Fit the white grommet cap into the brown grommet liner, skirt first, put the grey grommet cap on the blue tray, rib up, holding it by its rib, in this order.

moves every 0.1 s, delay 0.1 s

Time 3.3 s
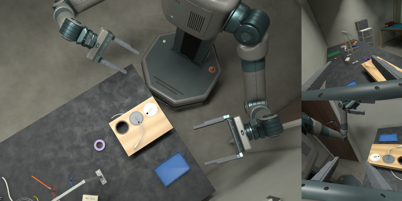C577 R478771349579554473444548432085e397791425 L542764266406522473475511596128e622825317

R515518474521512508497
R514517474517514509500
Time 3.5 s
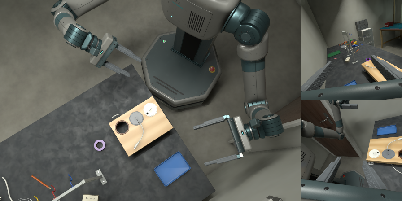C577 R480775345576561476439554442071e397788417 L542764266406522473475511596128e622825317

R513516474513516510500
R512516475509519511500
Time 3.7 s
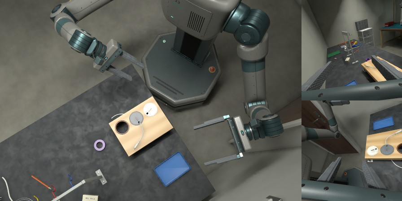C577 R483778341571567478432556453068e398786410 L542764265406522473475511596128e622825317

R512515476506521512500
R511515476505522512500
